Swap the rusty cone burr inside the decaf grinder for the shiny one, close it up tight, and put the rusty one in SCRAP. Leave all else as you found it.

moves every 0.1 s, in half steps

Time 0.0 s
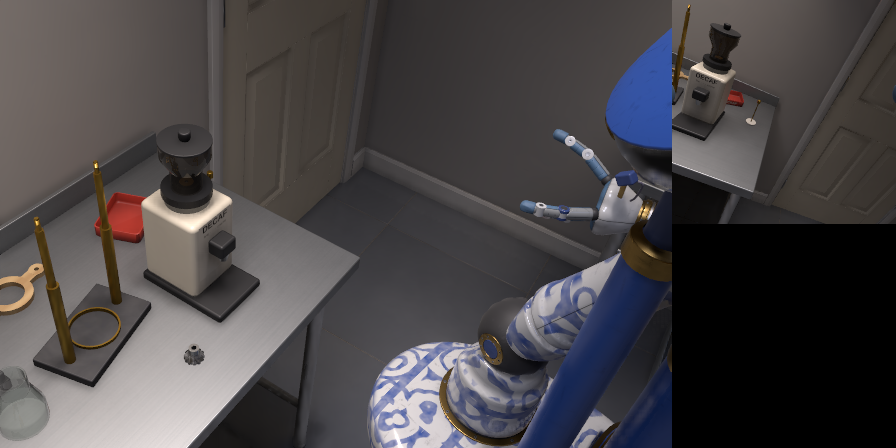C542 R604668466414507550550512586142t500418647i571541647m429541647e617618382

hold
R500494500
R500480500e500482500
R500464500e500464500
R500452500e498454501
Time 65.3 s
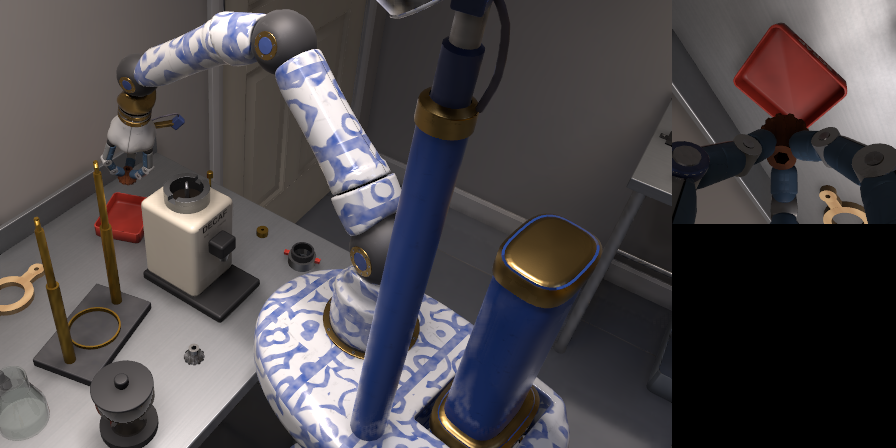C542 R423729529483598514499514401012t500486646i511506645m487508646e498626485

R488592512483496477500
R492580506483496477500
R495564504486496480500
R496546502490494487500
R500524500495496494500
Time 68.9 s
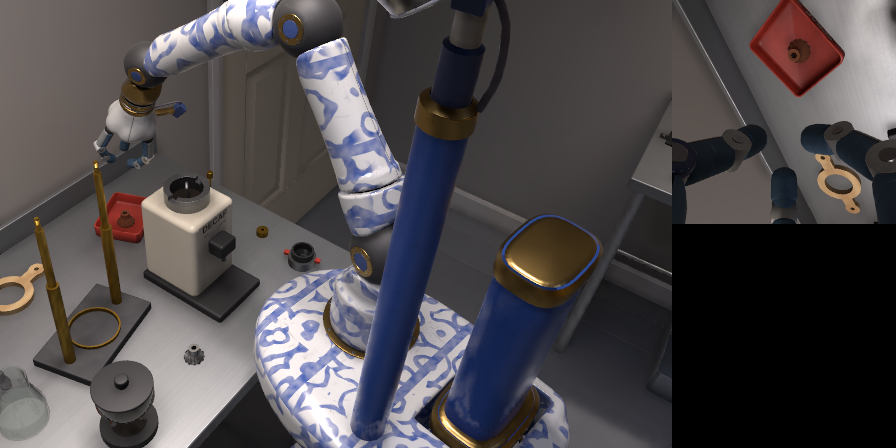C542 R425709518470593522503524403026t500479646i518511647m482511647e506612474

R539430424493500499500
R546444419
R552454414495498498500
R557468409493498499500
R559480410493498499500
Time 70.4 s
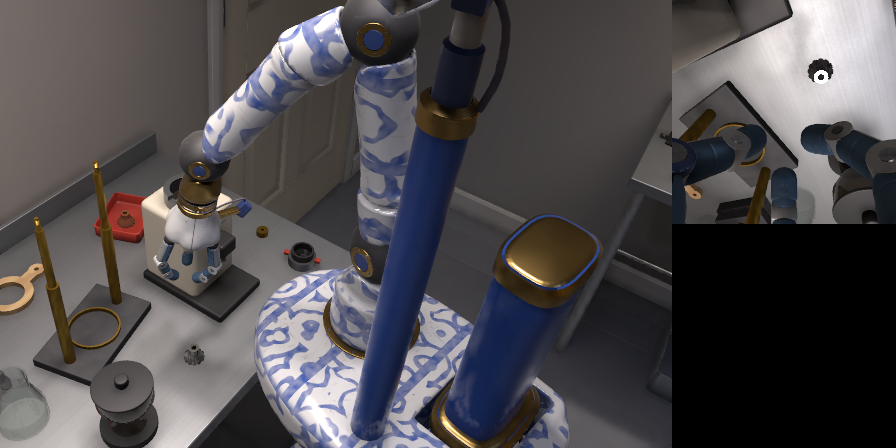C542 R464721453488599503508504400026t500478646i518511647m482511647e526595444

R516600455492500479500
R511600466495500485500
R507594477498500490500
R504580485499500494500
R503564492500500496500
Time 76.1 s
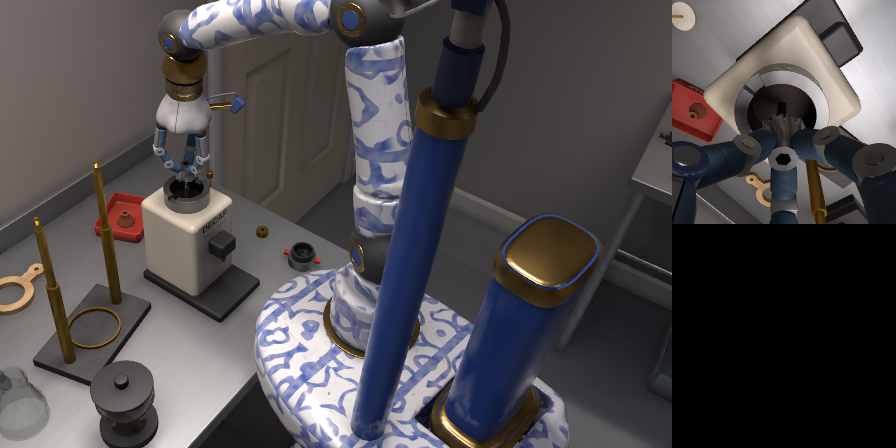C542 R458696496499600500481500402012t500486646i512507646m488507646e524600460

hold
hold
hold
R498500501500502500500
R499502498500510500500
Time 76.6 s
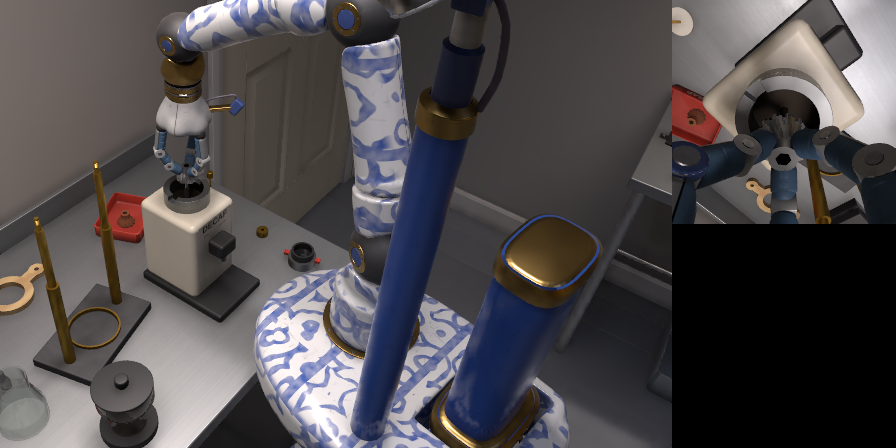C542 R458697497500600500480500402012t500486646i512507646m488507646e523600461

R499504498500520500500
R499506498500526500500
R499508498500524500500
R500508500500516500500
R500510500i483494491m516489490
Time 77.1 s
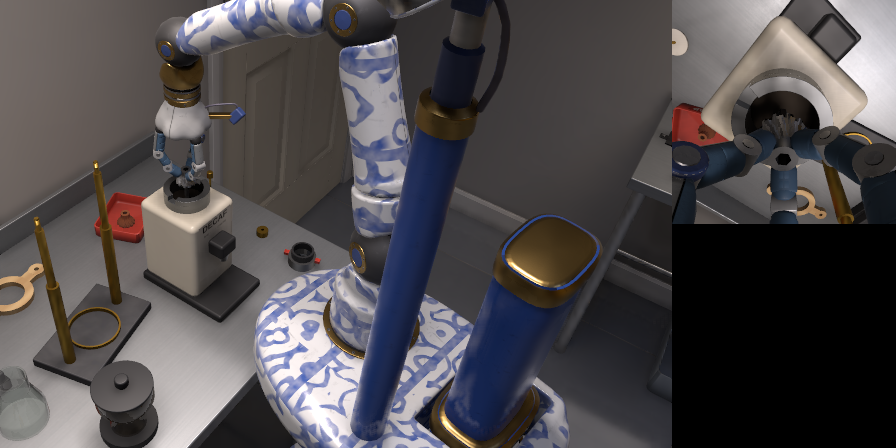C542 R458699496500600500462500407012t500486646i512507646m488507646e522600461

R500510500
R500510500
R500510500
R500512500
R500512500
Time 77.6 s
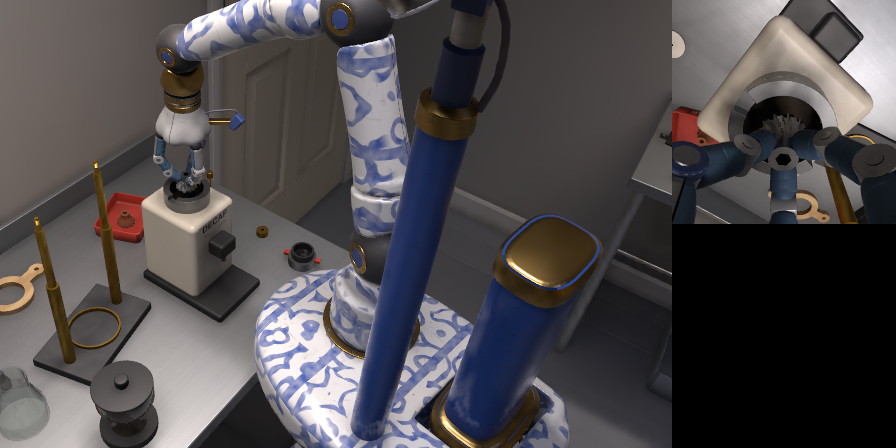C542 R458702497500600500462500408012t500486646i512507646m488507646e521601462

R502510499
R502510499
R500510500
R500512500
R500512500
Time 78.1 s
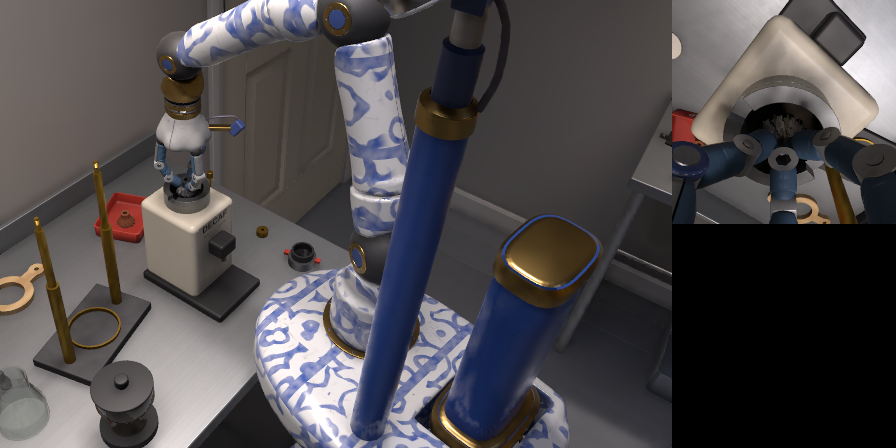C542 R458705496500600500462500408012t500486646i511507646m488507646e520602464

R500512500
R500510500
R500510500
R500510500
R502512499
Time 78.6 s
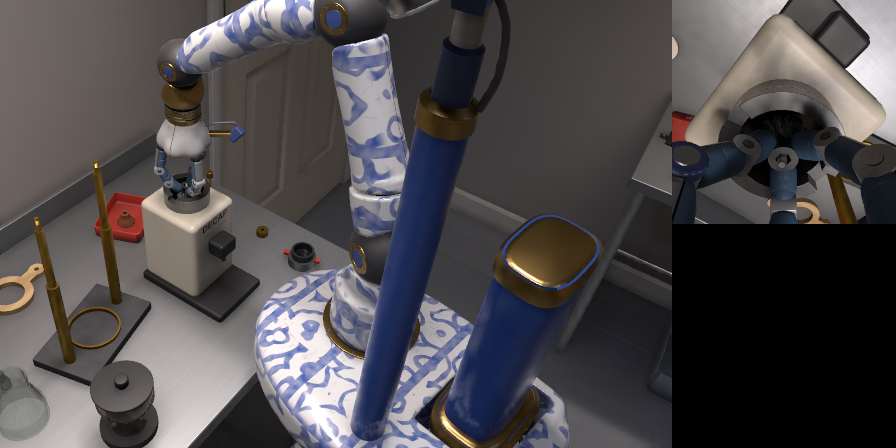C542 R458708497500600500462500408012t500486646i511507646m488507646e519602465

R502510499
R500506500
R500500500
hold
hold
hold
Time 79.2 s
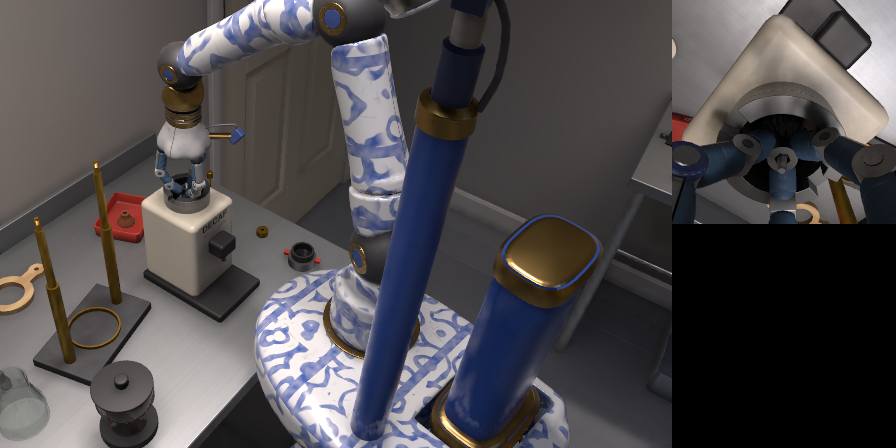C542 R458709497500600500462500408012t500485646i511507646m488506646e519603465

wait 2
R500498500t499509496i489495494m513493493
R500496500t500503499i496498498m504498498
R500486500t500499500i501500500m499500500
R502474499t500499500i501501500m499500500
R504460500504502503500t500498500i501501500m498500500
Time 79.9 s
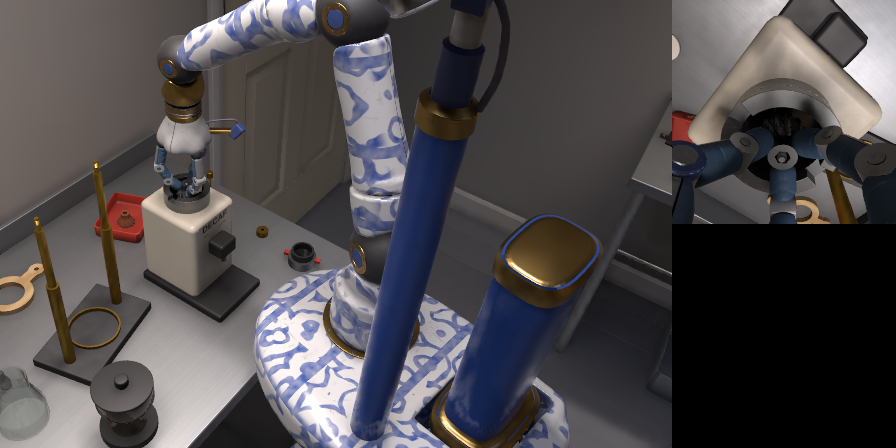C542 R458705496500600500462500408016t500483646i513508647m486507647e520602464

R511450504506504508500t500498499i501501499m498501499
R532450516511506515500t500498500i503502500m497502500
R554460530518508520500
R568486550521508521500
R570512564522508518500t500499500i502501500
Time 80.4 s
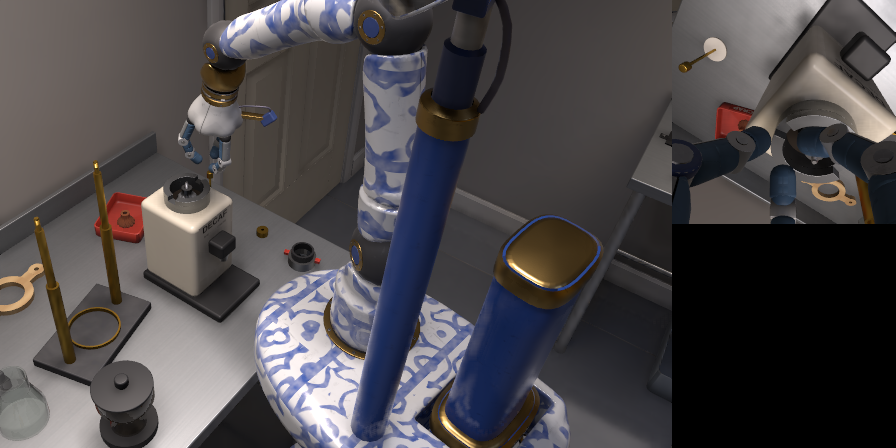C542 R469697505485598515456507411021t500481646i516509646m483509647e531596450

R564536574521510512500m500501500
R556552571517512508500i501500500
R547564566511514504500
R543574564507514501500
R540584556502514499500
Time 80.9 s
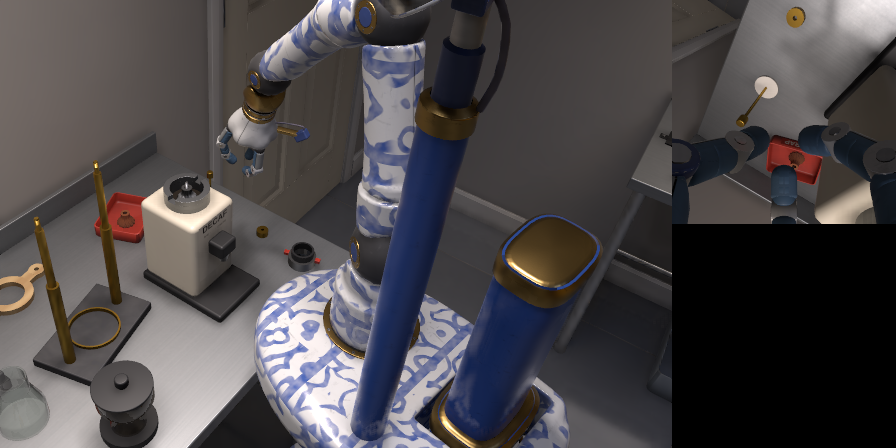C542 R482712523482595527446513417023t500481646i517510646m483510647e532597458

R536588545498514496500
R533594537489512490500
R528598531480510485500
R523600525474508483500
R517596518473508486500
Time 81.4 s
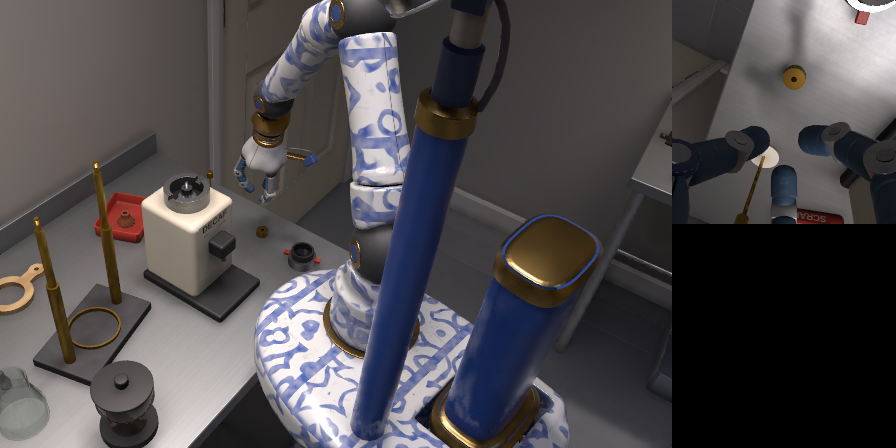C542 R490738531494599512439506421023t500481646i517510646m483510647e525609481

R512586512479510488500
R508574507485512492500
R504558503490512494500
R503544501494512496500
R500524500497508499500
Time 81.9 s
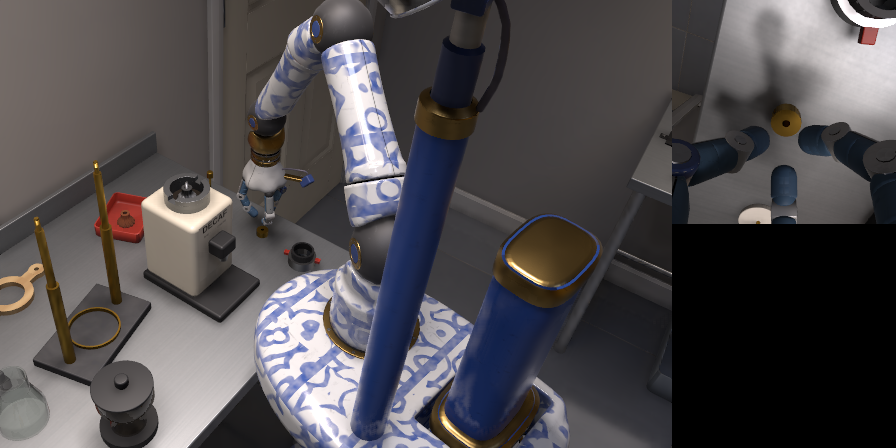C542 R492753532500600501432501427023t500481646i517510646m483510647e519623495

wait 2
R500498500500500500500
hold
R500500500t500497500i503502500m497502500
R500508500t500495500i504503500m495503500
R500518500
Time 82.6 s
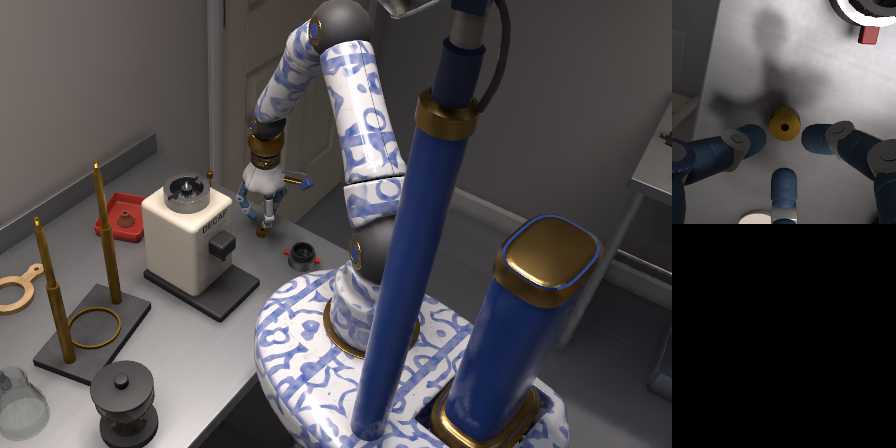C542 R492755532500600500431500428027t500478646i519511646m481511647e519624496

R500528500
R500530500
R499530498
R499528498
R499524498
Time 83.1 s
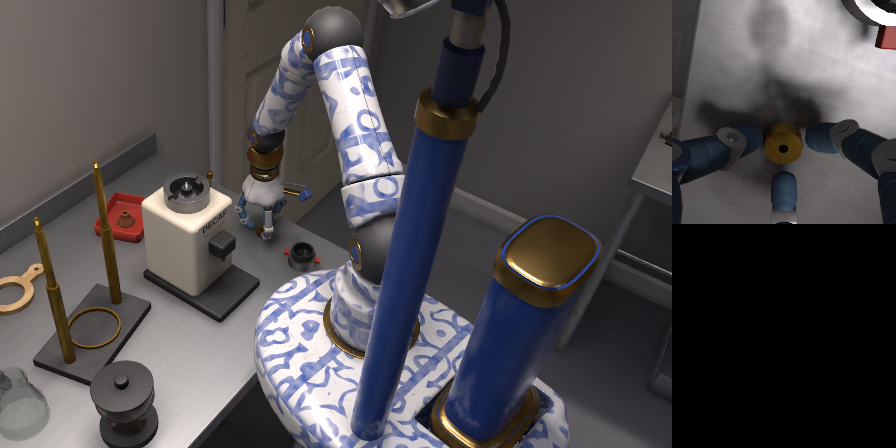C542 R491763532500600500431500428033t500476646i521512646m479512647e517630499

R500516500500500500500
R500508500
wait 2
Rt500502500i498499500m503498500
Rt500504500i496497500m505497500
hold
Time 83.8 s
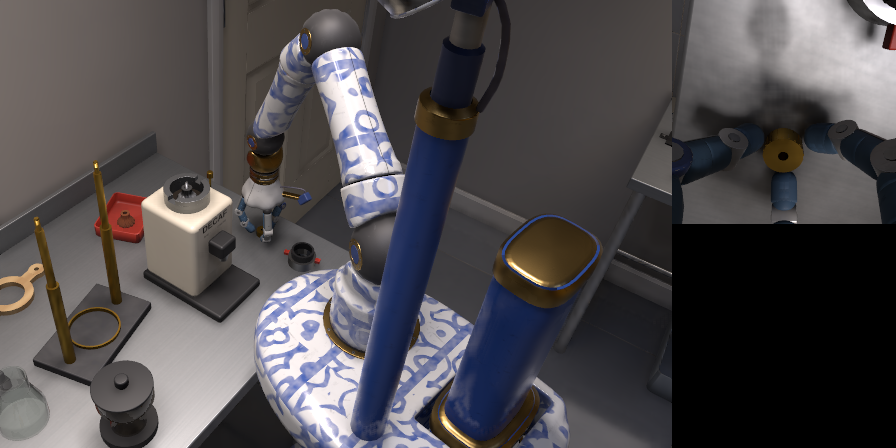C542 R491765532500600500431500428031t500477646i520512646m480512647e516631500

Rt500504501i496497500m505497500
Rt500504501i496498500m505497500
Rt500502500i496498500m505497500
Rt500503498i496498498m504497498
Rt500508495i489494494m511494493
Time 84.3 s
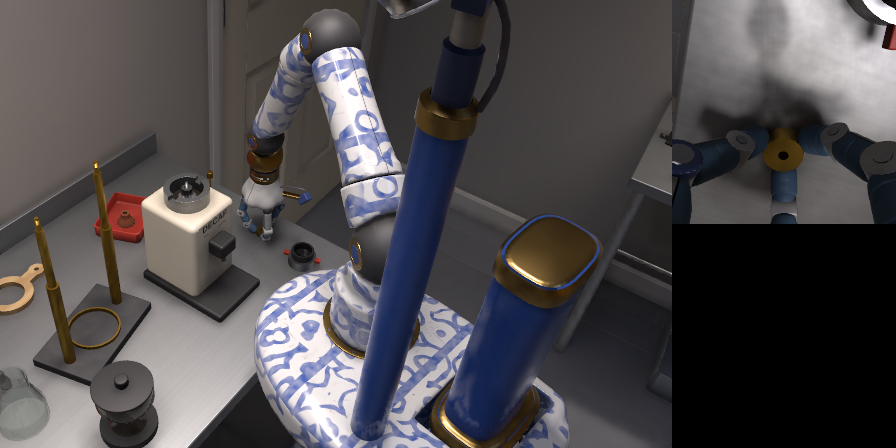C542 R491765532500600500431500428022t500480647i516510647m484509648e516631500

Rt500514493i483490490m517490489
Ri483490490m518490489
Rm517491490
R500490500
R500480500500498500500
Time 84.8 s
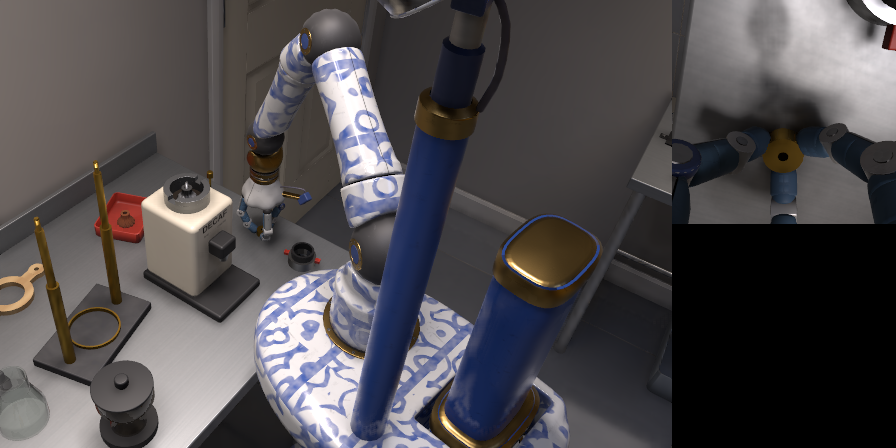C542 R491764532500600500431500428019t500481646i515509646m486508646e516631500

R500470500500490500500
R500466500503480501500
R499460498505470502500
R499454498505466502500
R498448496507464501500
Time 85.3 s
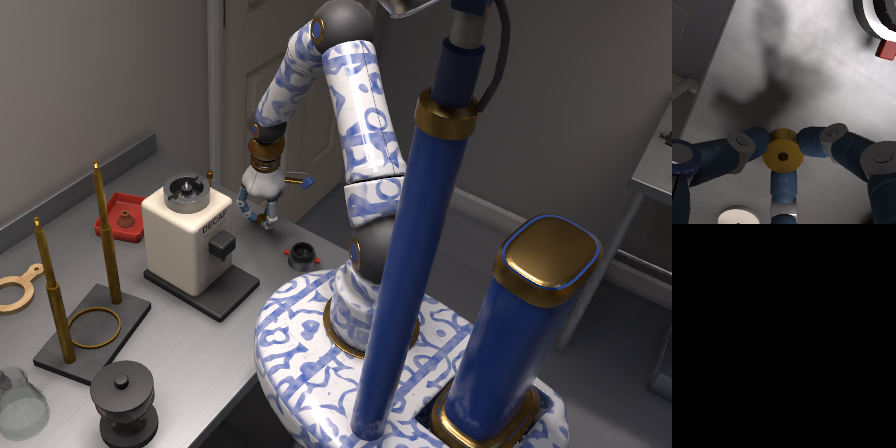C542 R491754532499600503446502416019t500481646i515509646m486508646e520624496

R498442496510464502500
R495432494513466505500
R494422492517468508500
R490416489521472508500
R486414484524474509500
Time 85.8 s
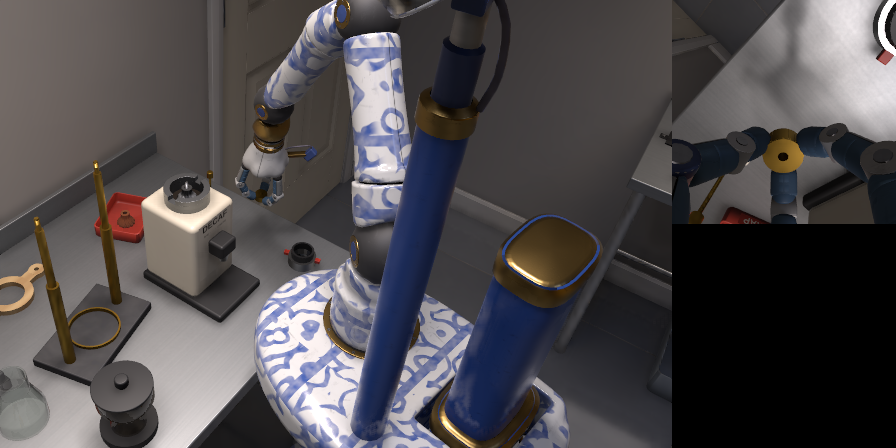C542 R490736531492598517473514405019t500481646i515509646m486508646e528610483

R483418482521472508500
R483424482517470503500
R481432483513468499500
R480436481511466495500
R477442480506466495500
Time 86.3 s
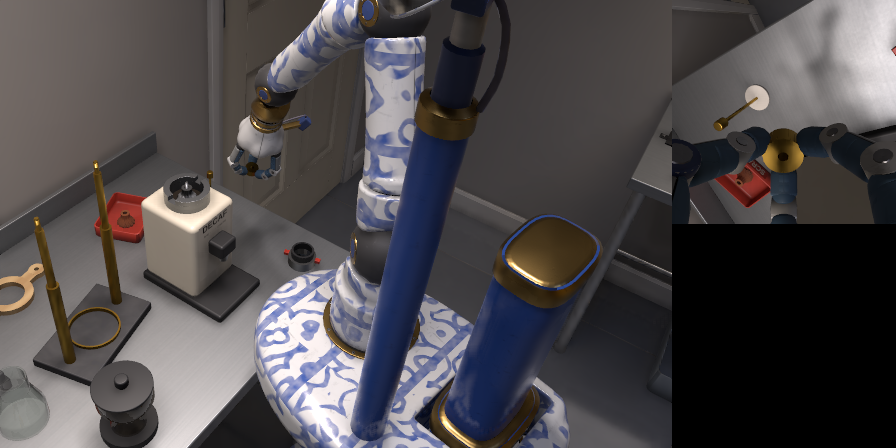C542 R485716526483594528500529404019t500481646i515509646m486508646e534600465

R474444477504464494500
R472446473503464492500
R470448470501466493500
R467450467498466492500
R463454464495464489500
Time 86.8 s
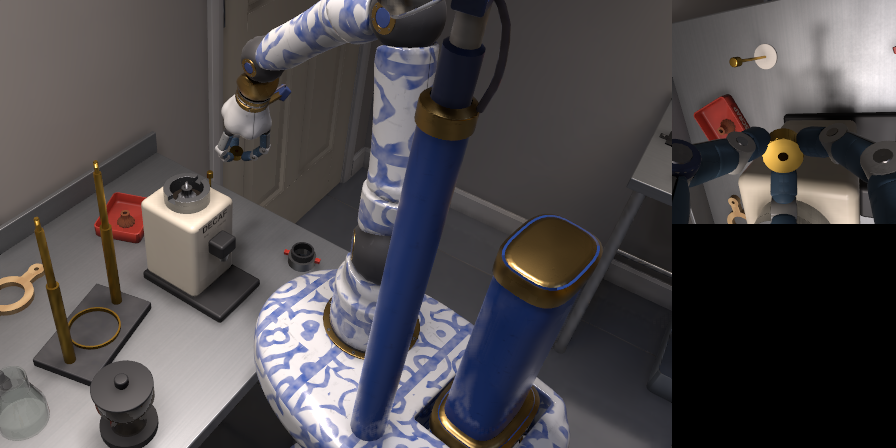C542 R477702518481595525533530410019t500482646i515509646m486508646e536596455

R457460456492466488500
R453464451490468487500
R448474447486470484500
R448484447485470483500i484489490
R456498452486470484500
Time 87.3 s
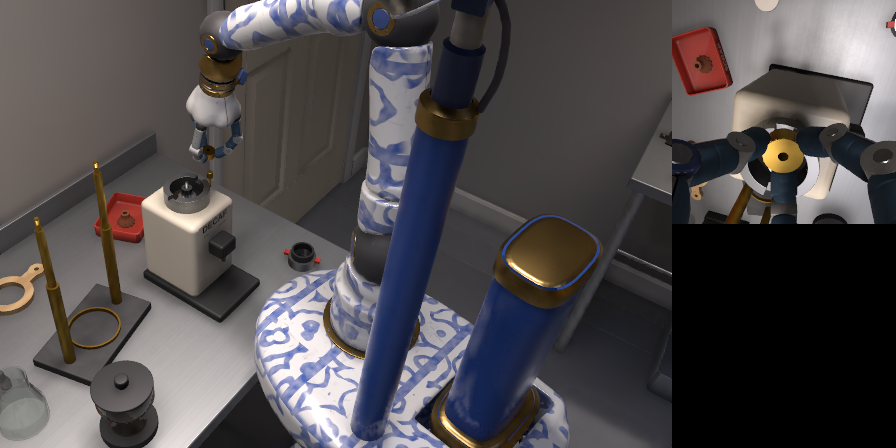C542 R465694505489599511561516422019t500481646i515509646m486508646e533597458

R462506461489468485500
R469514468490466487500
R478518477492466488500
R487520486494466492500
R492518493495466494500
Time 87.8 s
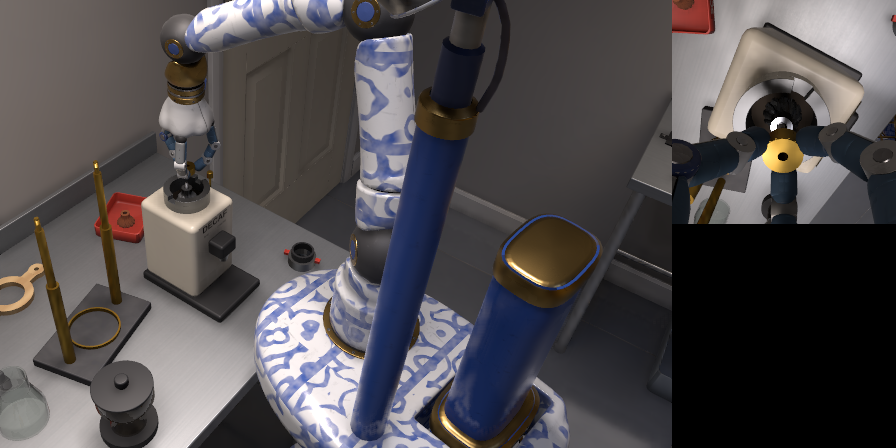C542 R458697497498600501582502443019t500481646i516508646m486508646e528602468

R496512497496478497500
hold
hold
R500498500500500500500
hold
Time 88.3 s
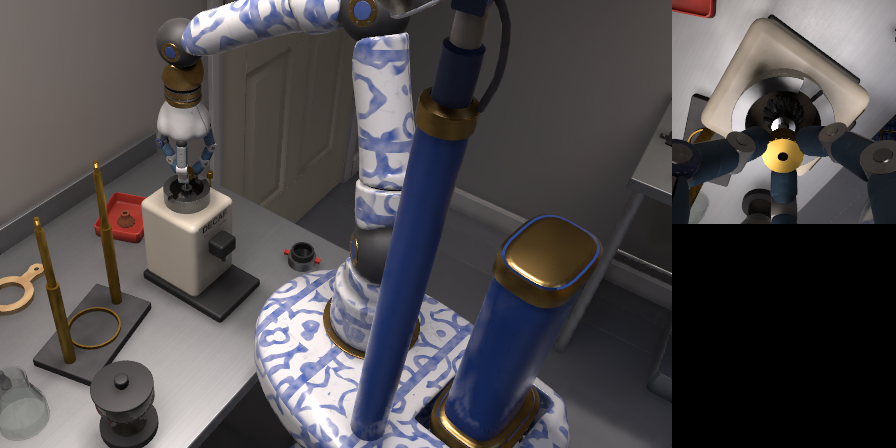C542 R458699497500600500588500452019t500481646i516508646m486508646e528603471

R500500500500498500500
R502504499502488499500
R502510499502478499500e508510521
R502512499500478500500e510514531
R502512499i483490490m516490491e507512525
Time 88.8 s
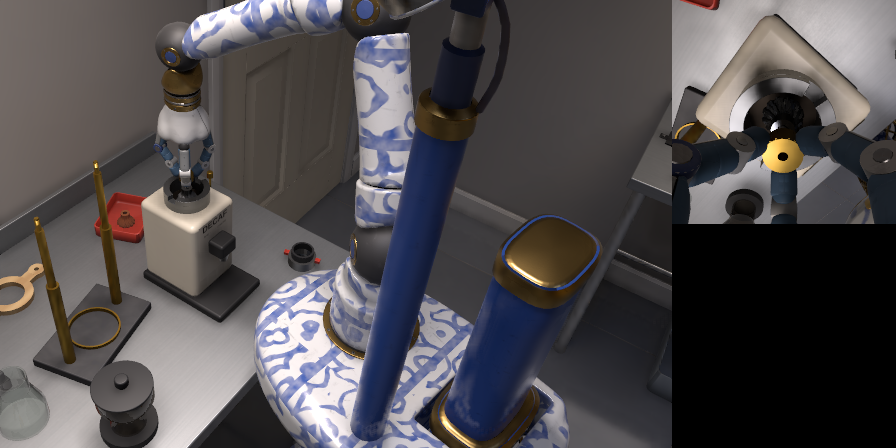C542 R458701497500600500593500463019t500481646i516508646m486508646e529605474

R501512497e501508517
R499512498e499508512
R500510500e499508512
R501512502e500508513
R500498500e498498496
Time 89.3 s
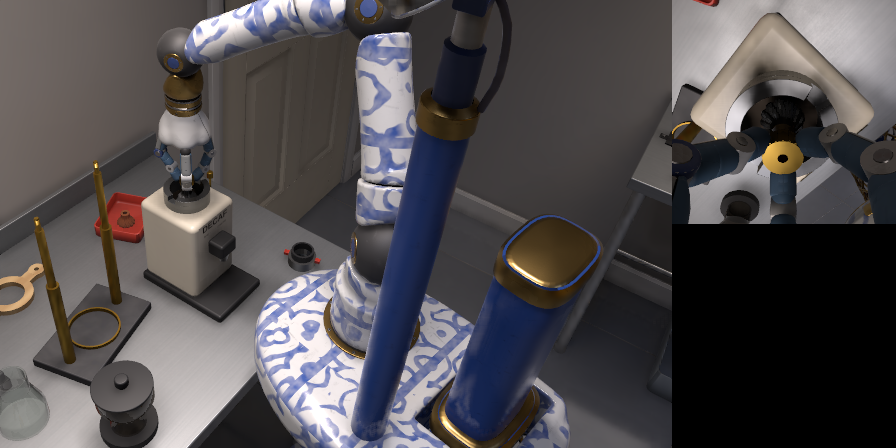C542 R458703496500600500593500464019t500482646i515509645m485508646e530606478

hold
R498500501i485490491
hold
hold
hold
hold
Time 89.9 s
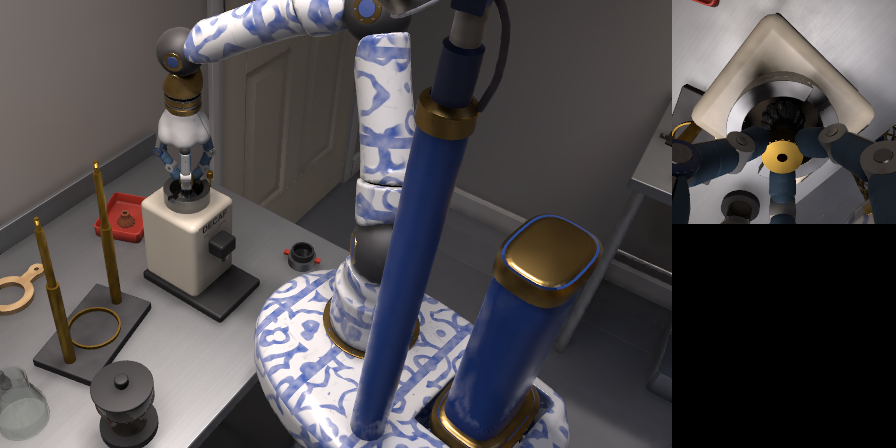C542 R458702497500600500593500464019t500481646i515508645m485507646e529606477

R501498502499500498500
R501500502e504508514
R501506502e507510519
R501510502e506510517
R500510500e503510516
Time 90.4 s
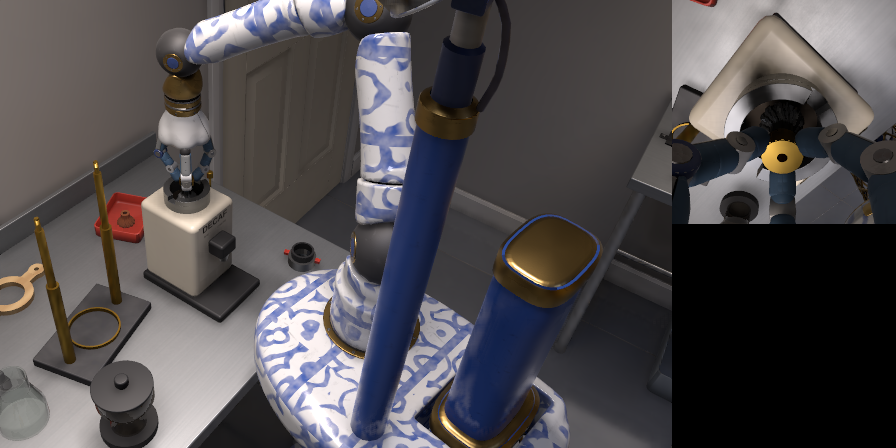C542 R458703497501600500593499464019t500481646i515508645m485507646e530608480

R500508500e505508515
R502506499e504508514
Re505506511
Ri486490492m517492491
hold
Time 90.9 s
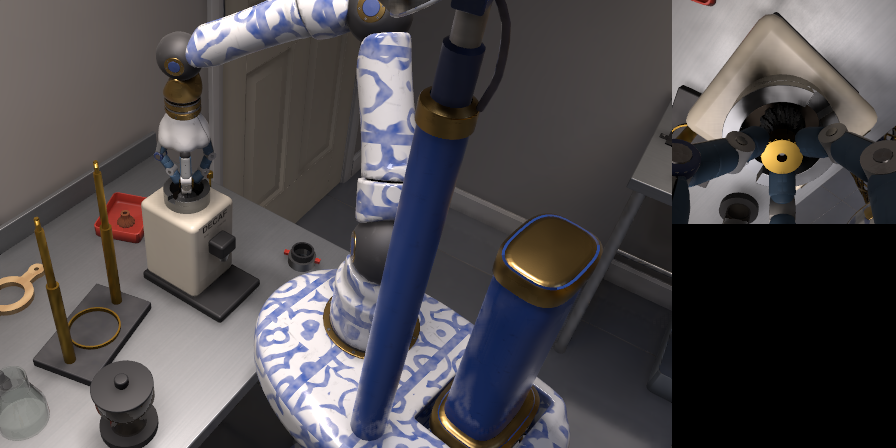C542 R458704497500600500593500464019t500481646i515508645m485507646e531609483

hold
R500502500500544500500t500516492i484489490m519491489
R500502500500590500500i483489490
R500502500502610499500
R500502500503612501500m518490489
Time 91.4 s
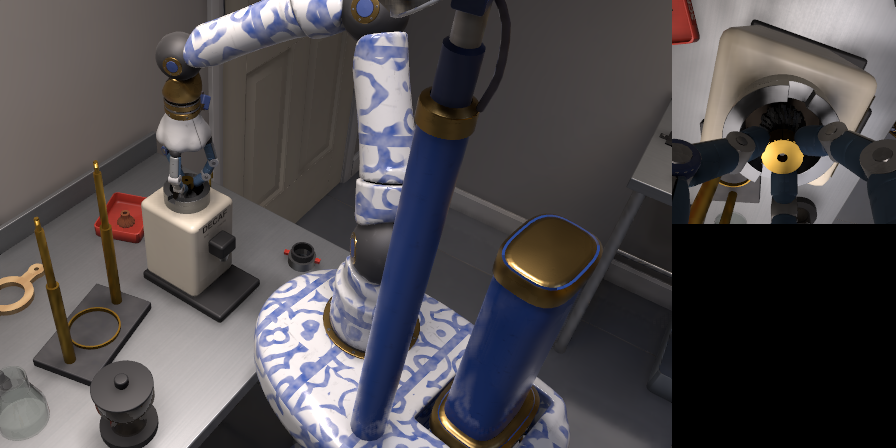C542 R458705497501600500564499423019t500481646i516507646m486508646e528607478

R500500500503612501500
R500500500500614500500
R501500502500616500500
R501500502501614502500
R500500500503610501500
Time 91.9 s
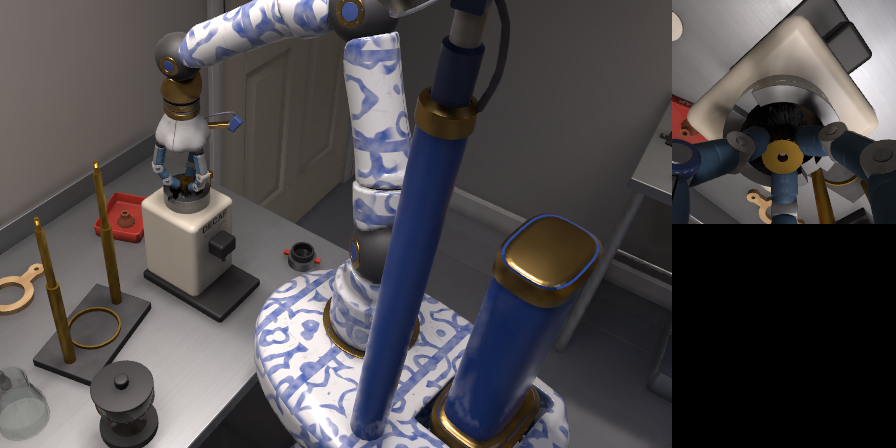C542 R458705497500600500467500405019t500481646i516508646m486508646e524603470

R500500500500610500500
R500500500500612500500
R500500500500612500500i482490489m517489489
R500500500500612500500
R501500502501612502500
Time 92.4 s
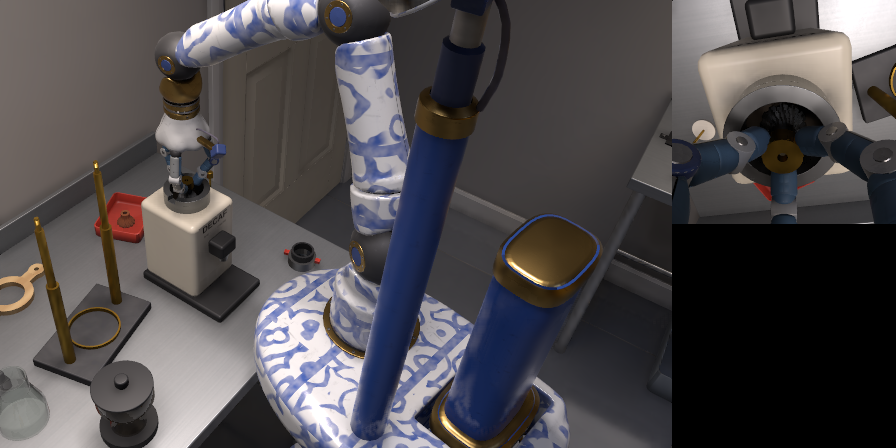C542 R457705497501600500402500478019t500481646i515508645m486508646e520602465

R501500502503610501500
R500500500502610499500
R500500500500612500500
R501498502501612502500
R501498502501614502500
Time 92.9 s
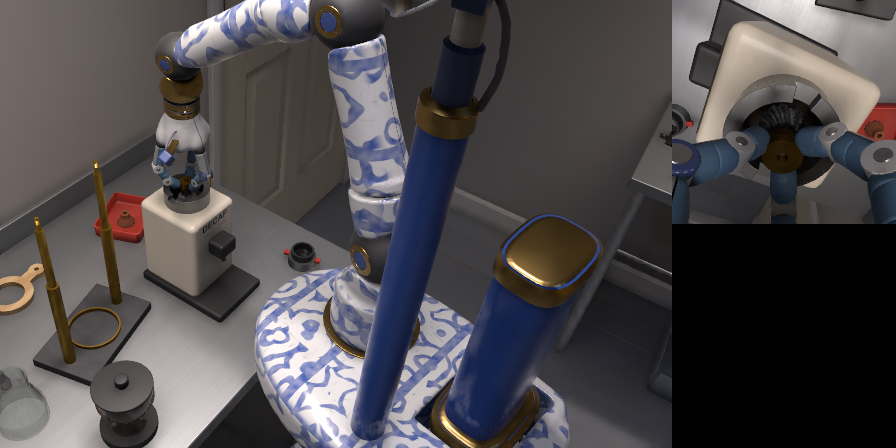C542 R458705497501600500429500570019t500481646i516508645m486508646e518601461

R500500500501612502500
R501498502500610500500
R501498502500612500500e495500494
R500500500501612502500
R500498500503610501500
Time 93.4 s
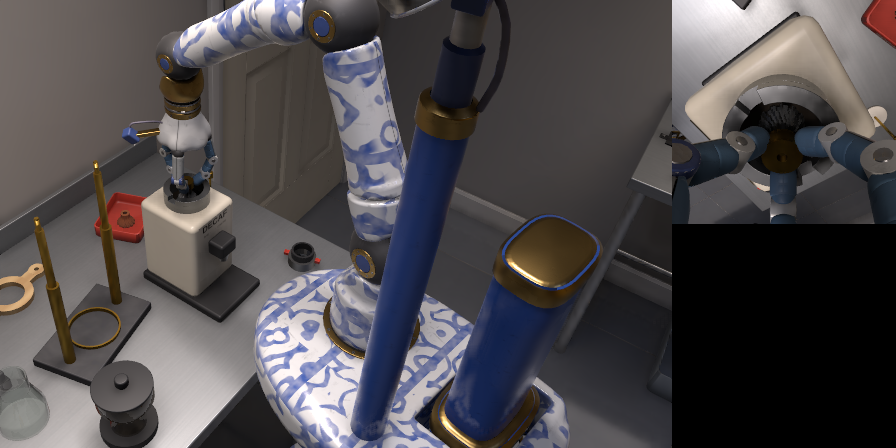C542 R458705497500600500523500597019t500481646i515508645m486508646e516601458

R500498500503612501500
R501498502501614502500
R501498502501610502500
R500498500501612502500i482491490m518489489
R500498500501610502500
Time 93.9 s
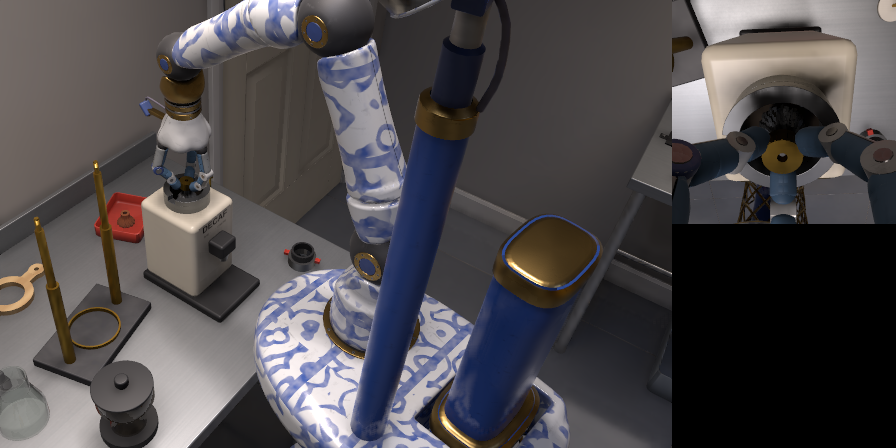C542 R458705497500600500595500532019t500481646i515508645m485508646e514601455

R500498500500610500500
R500498500500598500500
R501498502500584500500
R501498502503570501500
R501498502502544499500e491500486
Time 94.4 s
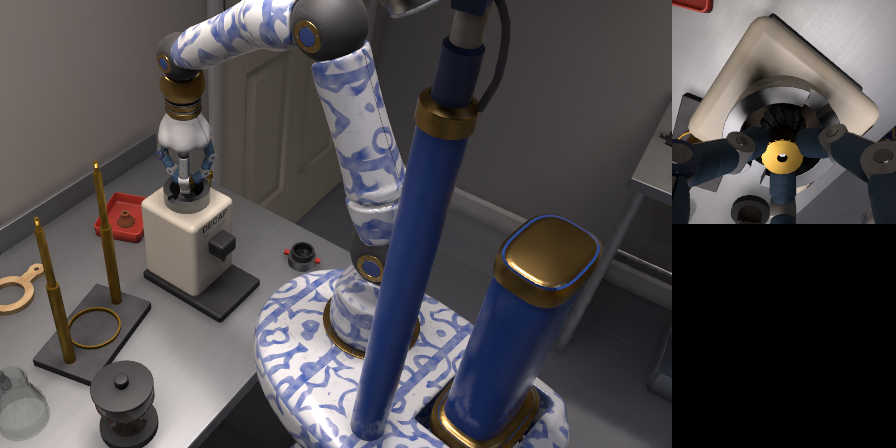C542 R458705497500600499590499457019t500481646i515508645m485508646e512601453

hold
R501498502500502500500
Rt500516492i483489490
Rt500512495i488492494m513492493
R500498500t500503498i496498498m504498498
R500496500500496500500t500499500i500501500m499500500
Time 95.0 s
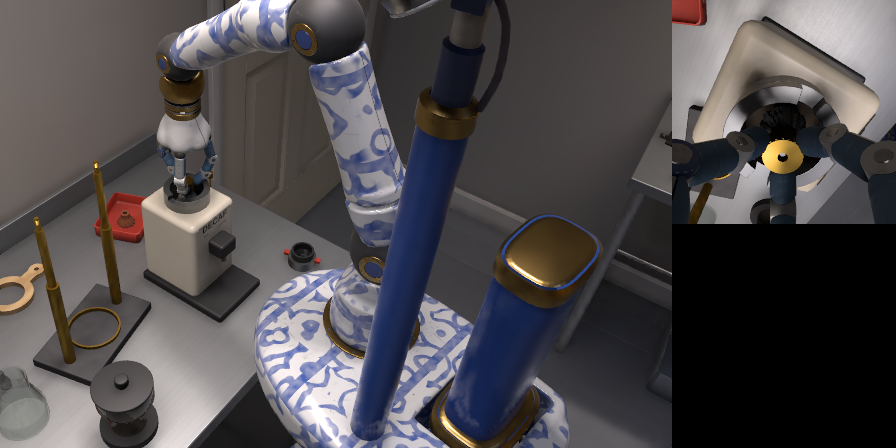C542 R458705497501600500584499445021t500481646i516509646m484508646e511601451

R500498500500484500500t500499500i501501500m499501500
R500498500500466500500t500498500i501501500m499501500
R500498500500432500500t500498500i502501500m499501500
R500500500499404498500t500497500i503501500m498501500
R500500500499390498500t500499500
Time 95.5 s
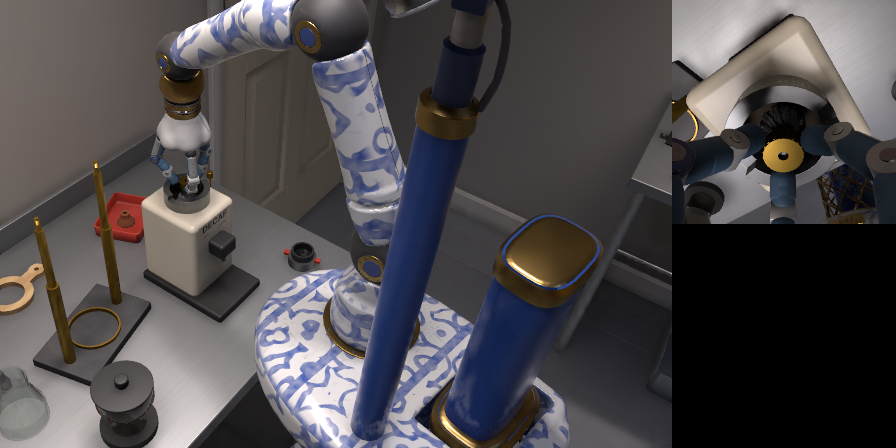C542 R458705497501600500600499498027t500477646i518511646m482510647e512601453

R500500500500388500500t500499500m497502500
R500500500500386500500t500499500i502501500
R502500499499386498500m498502500
R500500500499388498500
R500500500499388498500
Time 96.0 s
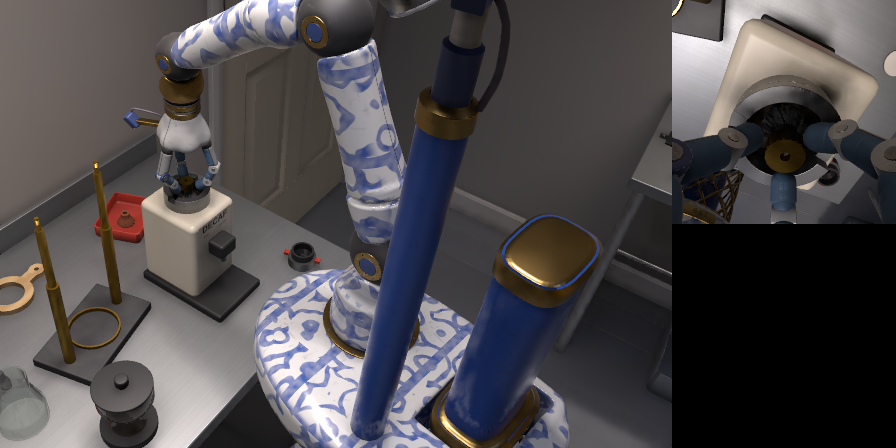C542 R458705497501600500553499585032t500476646i520512646m479512647e514601455

R500500500499388498500
R500500500497388499500
R500500500497386499500
R500500500500388500500i501500500
R500500500500386500500
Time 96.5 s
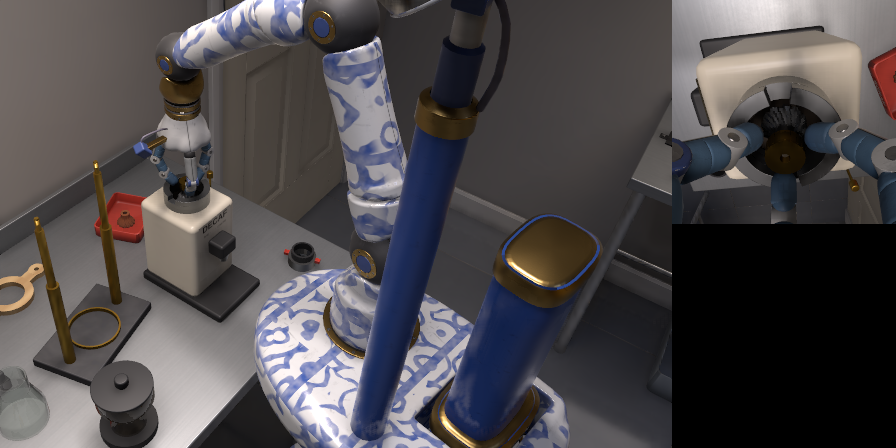C542 R458705497500600501455500589032t500476646i521512646m479512647e516601458

R500500500499388498500
R500500500499388498500
R500500500499386498500
R500500500497388499500
R500500500497386499500
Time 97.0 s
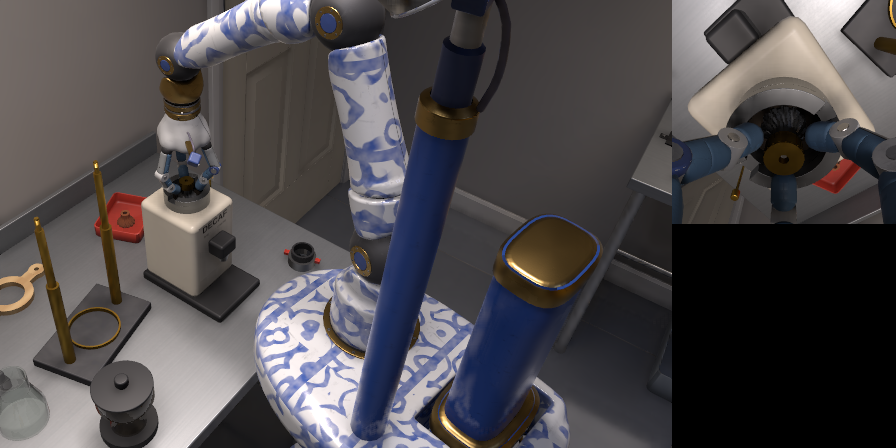C542 R458705497501600500400501508032t500476646i521512646m479512647e518601461

R501500502500386500500
R502500499500388500500
R502500499499388498500e514504520
R500500500499386498500
R501500502500388500500t500499500
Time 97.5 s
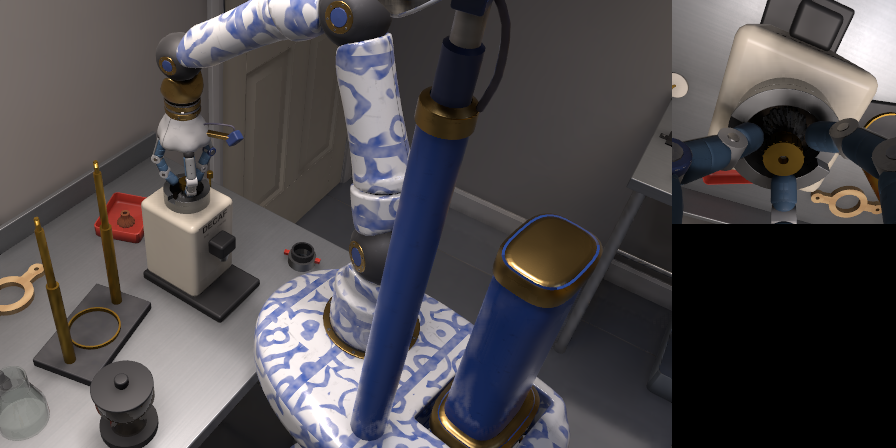C542 R458705497501600500442500419032t500476646i521512646m479512647e521602465

R500500500500388500500
R500500500499388498500
R500500500499388498500
R500500500500388500500
R502500499500388500500
